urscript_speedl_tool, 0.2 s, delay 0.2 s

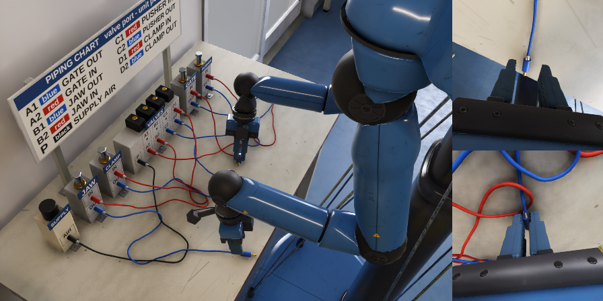R 83 1010 859, -4 94 -34, 99 0 -11, 12. L 69 970 541, 18 98 -3, 14 0 99, 34. Base. Camera 1030, 3 76 65, 100 -4 0

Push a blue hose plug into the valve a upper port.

speedl(in_tool([-0.037, 0.001, 0.021, 0.02, -0.01, 0.00]), a=5) # right
rq_move(237) # right
speedl(in_tool([0.000, 0.000, 0.000, 0.00, 0.00, 0.00]), a=5) # left
rq_move(162) # left
set_base([0.000, 0.000, 0.00])
